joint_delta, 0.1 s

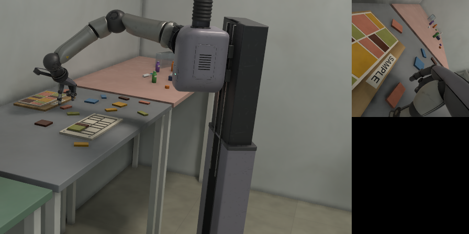R joints 104 34 31 67 107 84 -29, 494 -356 34, -1 0 -100, -65 -76 1, 45, tips 13 0 104, 13 78 105, 5 36 62, -8 34 55. Torso joints 769. Base. Camera 471 1589 605, -21 -93 -30, -98 19 9

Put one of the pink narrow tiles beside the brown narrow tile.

R477496507467517502509501t500500500i500501500m500500499r500500500 B500500500
